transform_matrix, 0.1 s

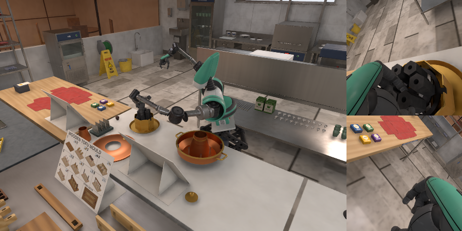R 542 -350 338, 1 0 -100, 98 -17 1, 28, tips 15 17 124, 15 77 125, 7 43 74, -10 40 66, -21 39 60. L 624 206 145, -1 1 -100, 1 100 1, 15, tips 14 -25 124, 15 -64 126, 6 -45 63, -10 -43 56, -22 -42 51. Base. Camera 169 1725 981, 12 -87 -48, -99 -14 0
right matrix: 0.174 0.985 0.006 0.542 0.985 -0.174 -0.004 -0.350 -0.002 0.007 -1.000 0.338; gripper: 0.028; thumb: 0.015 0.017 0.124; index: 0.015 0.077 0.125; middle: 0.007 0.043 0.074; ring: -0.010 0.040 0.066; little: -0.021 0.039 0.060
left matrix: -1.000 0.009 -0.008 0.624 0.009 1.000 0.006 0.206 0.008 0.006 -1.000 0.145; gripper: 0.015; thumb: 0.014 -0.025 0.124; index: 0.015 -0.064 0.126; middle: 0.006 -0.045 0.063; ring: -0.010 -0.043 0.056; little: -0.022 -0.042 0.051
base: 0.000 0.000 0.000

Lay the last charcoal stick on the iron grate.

right matrix: 0.174 0.985 0.006 0.542 0.985 -0.174 -0.003 -0.350 -0.002 0.007 -1.000 0.338; gripper: 0.029; index: 0.015 0.076 0.125; ring: -0.010 0.040 0.065; little: -0.021 0.039 0.059
left matrix: -1.000 0.009 -0.007 0.624 0.009 1.000 0.006 0.206 0.007 0.006 -1.000 0.141; gripper: 0.000; thumb: 0.015 -0.040 0.120; index: 0.018 -0.050 0.120
